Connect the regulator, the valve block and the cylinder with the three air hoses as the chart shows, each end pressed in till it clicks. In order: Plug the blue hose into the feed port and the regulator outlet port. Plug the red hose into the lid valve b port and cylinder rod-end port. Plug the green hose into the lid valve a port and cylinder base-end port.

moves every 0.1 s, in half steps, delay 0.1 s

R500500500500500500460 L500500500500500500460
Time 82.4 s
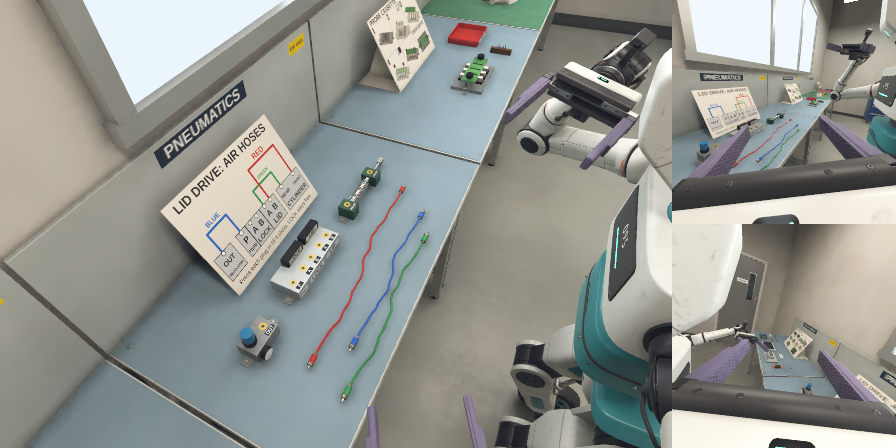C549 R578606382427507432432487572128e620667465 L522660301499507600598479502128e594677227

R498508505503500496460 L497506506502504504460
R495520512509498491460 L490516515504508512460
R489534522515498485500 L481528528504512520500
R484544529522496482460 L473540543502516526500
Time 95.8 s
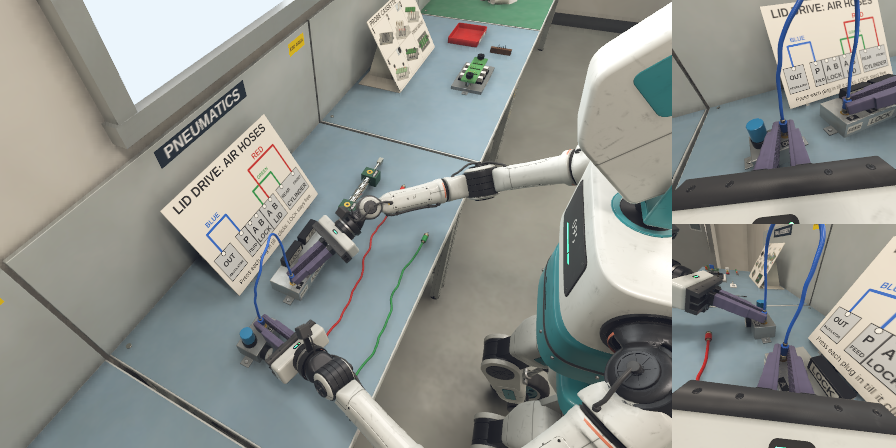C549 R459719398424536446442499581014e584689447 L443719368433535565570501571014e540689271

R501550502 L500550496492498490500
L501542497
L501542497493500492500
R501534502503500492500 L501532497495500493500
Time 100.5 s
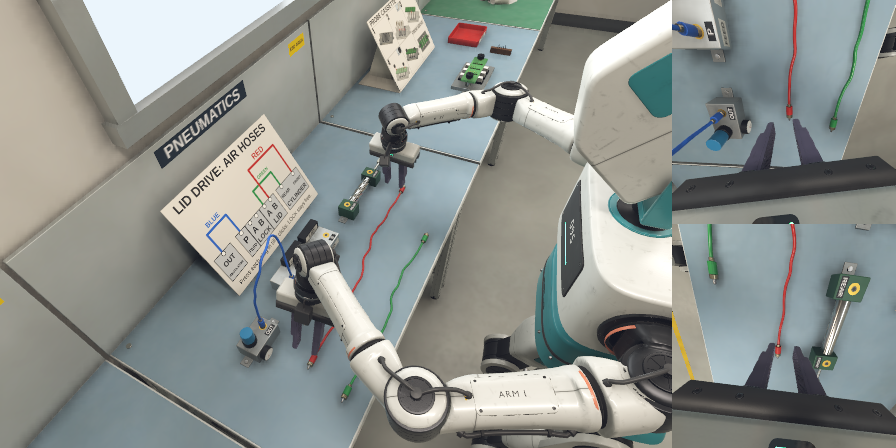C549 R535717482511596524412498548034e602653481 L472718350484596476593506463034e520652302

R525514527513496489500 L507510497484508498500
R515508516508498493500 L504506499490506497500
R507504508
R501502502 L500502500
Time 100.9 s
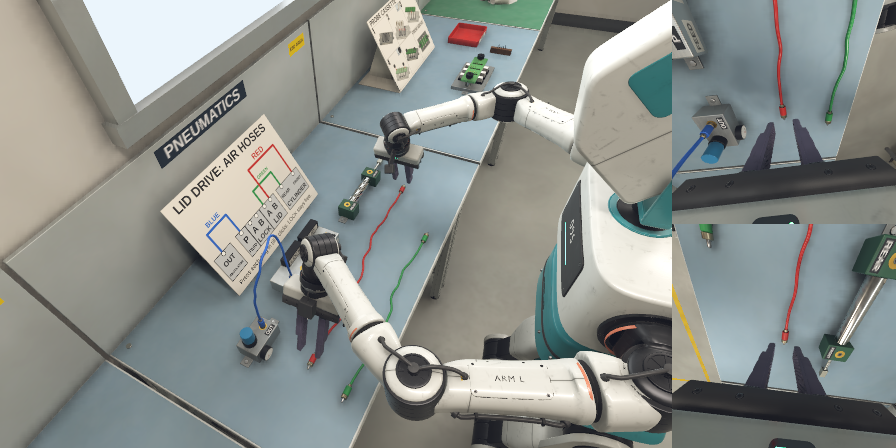C549 R540720488517593532411500546034e602653482 L473720349484593467590500457034e520652306

hold
hold
R500516500 L500516500498500501500
R500530500 L499532498
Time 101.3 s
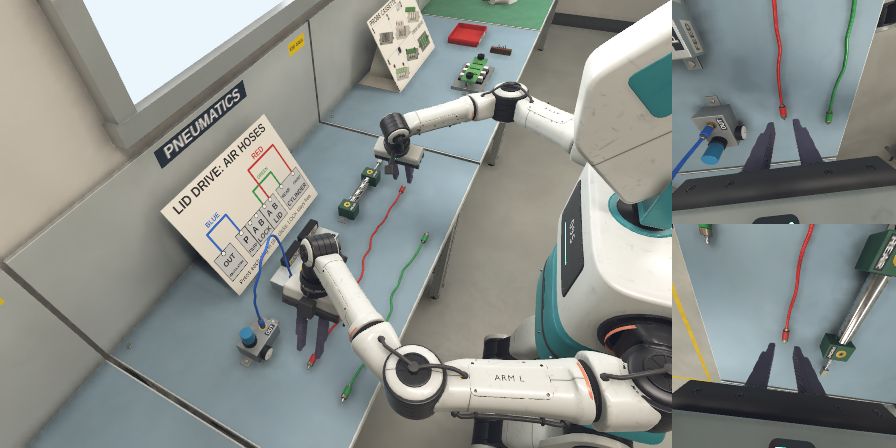C549 R540721488517593533411500546034e602654481 L473721349484593467590500457034e520653306

R497542499501498502500 L499542498
R499546498 L500544500
R500538500500498500500 L503540501
R500526500 L500526500
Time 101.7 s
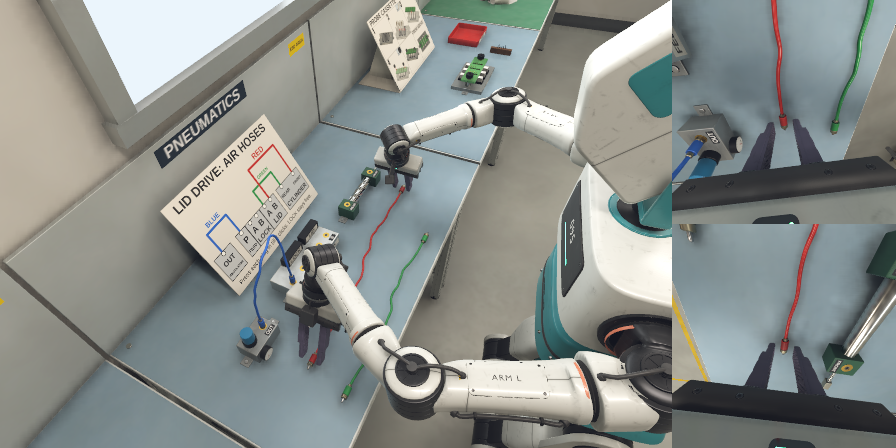C549 R540730488516593533410500545034e602657481 L473730349484593466590500457034e521657307

R500514500 L499516498
R500508500 L499508498
L500502500
hold
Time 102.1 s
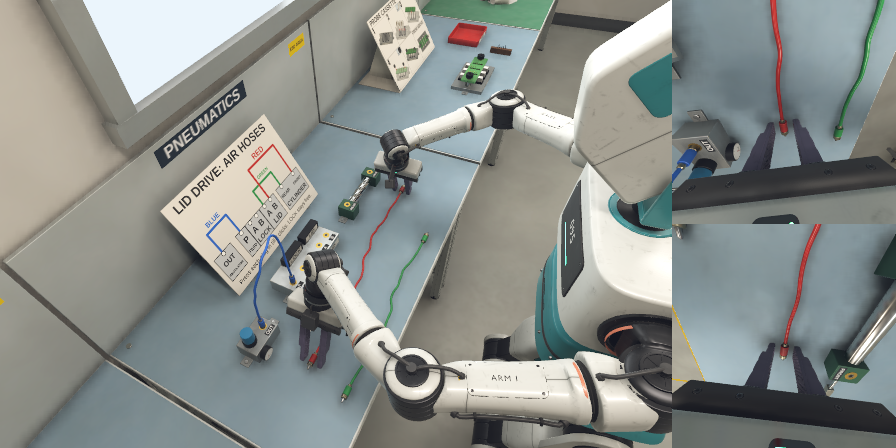C549 R540732488516593533410500544034e602658481 L473732349484593466590500457034e521658307

R500500500498500501466 L500500500500498500466
hold
hold
hold
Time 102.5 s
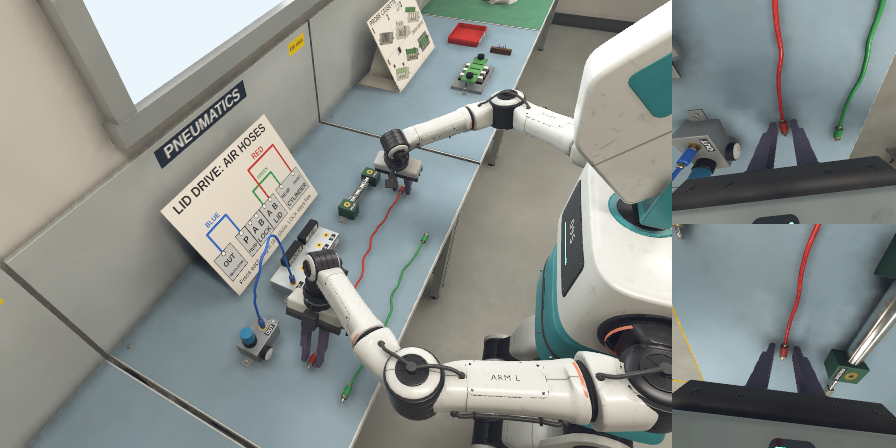C549 R540732488516593532410500544015e602658481 L473732349484593466591500457014e521658308

hold
hold
R500498500 L500498500
R500486500 L500488500
R500474500497500503500 L500474500504500499500
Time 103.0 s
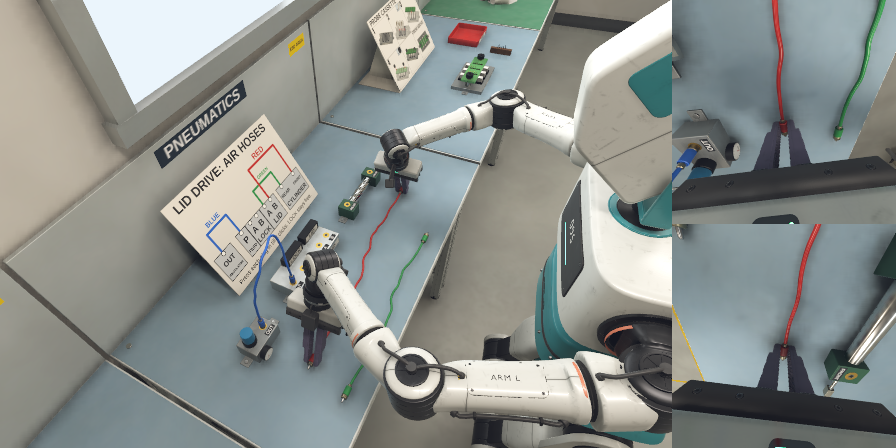C549 R540731488516593532410500544014e602658481 L473731349484593466590500457014e521658307

R499464498486500508500 L500462500514500492500
R499458498476500511500 L501458502524500489500
R499460498476500511500 L501460504524500489500
R499466496480500510500 L501466504520500490500
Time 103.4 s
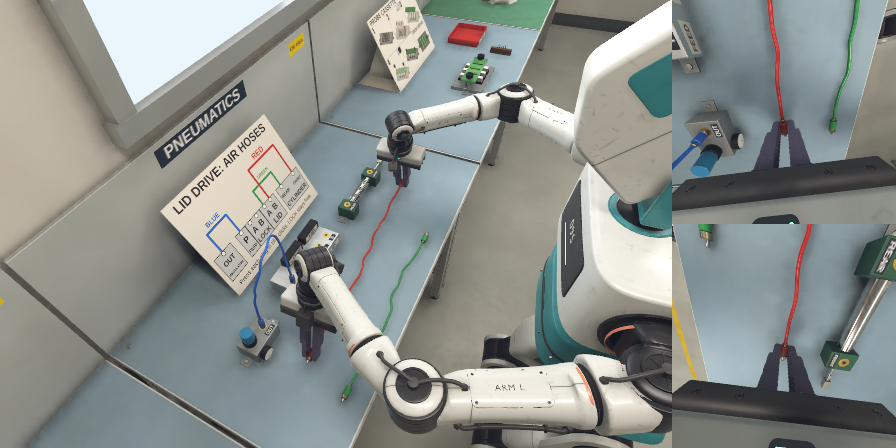C549 R540723488509598519410499544014e608654484 L473723349490597480590500457014e520654300

R498474494484500508500 L501474504516500492500
R497480497489500504500 L501482504512500493500
R499490498494500502500 L501490502
L501496502
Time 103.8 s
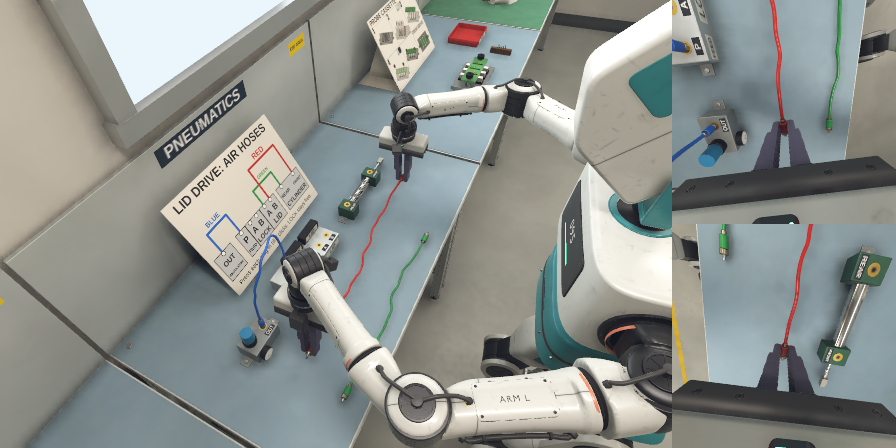C549 R539718487505599510410500544014e611653486 L473719350495599489591500457014e520653296

hold
hold
hold
hold
R496498501496506506500 L502498510506498500500
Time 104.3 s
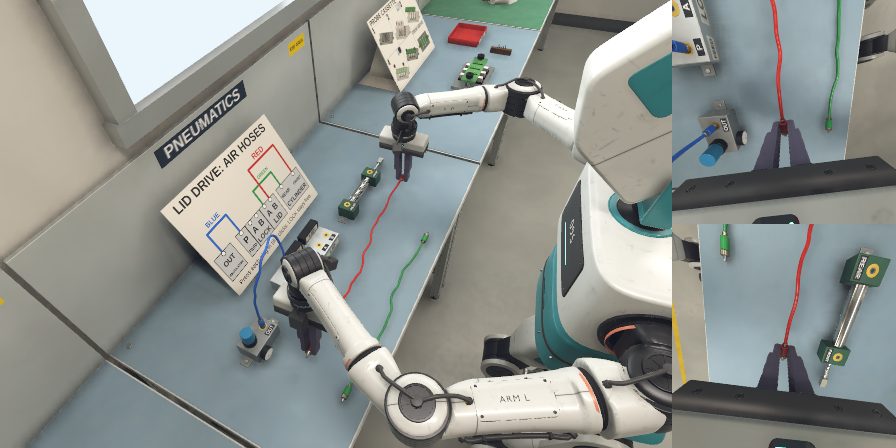C549 R539719487505599510410500544014e611653486 L474718350495599489590500457014e520653296

R491494505490510512500 L504496522515496499500
R488492507484514521500 L504494533520492497500
R486490509482518526500 L505494541526490496500
R486490509480520527500 L506492545528490496500
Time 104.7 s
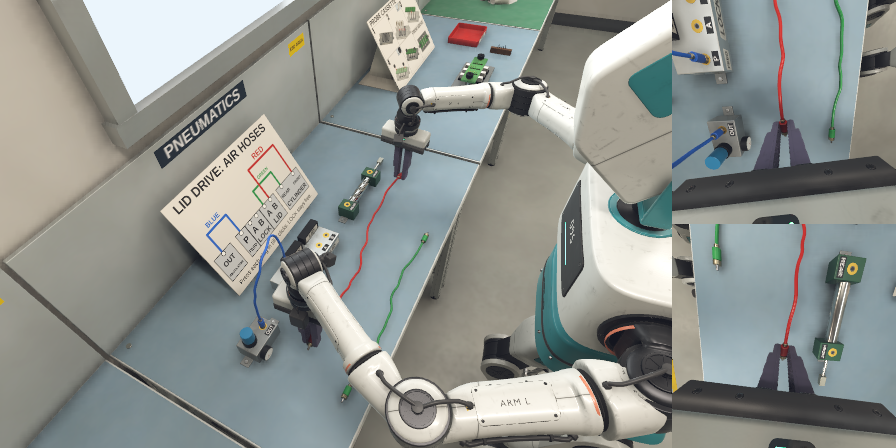C549 R537717488491600500416493554014e618654488 L475717357497600503593504463014e521654294

R486490508480520527500 L506490545528490496500
R486490508482520526500 L507492547528488496500
R485490510482520526500 L507494547528488496500
R485490512480518527500 L506492549528490496500
